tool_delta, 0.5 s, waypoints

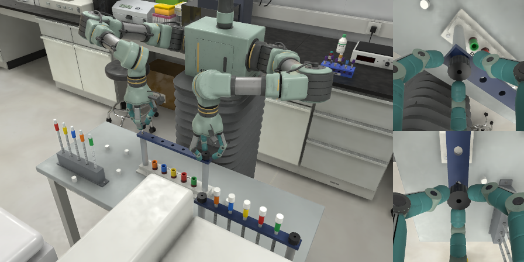R -183 620 942, 0 100 0, -87 0 -48, 21, tips 0 -19 146, 18 10 146, -15 8 146. L 38 643 808, 0 100 0, -78 0 -63, 38, tips 0 27 147, 23 -14 147, -23 -13 147. Base. Camera 831, 1 57 82, 100 -1 0

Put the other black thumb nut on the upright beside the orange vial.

R499500511500500500485t500506498i492495496m508494496 L500500500500500500500i500500500m500500500 B500500500
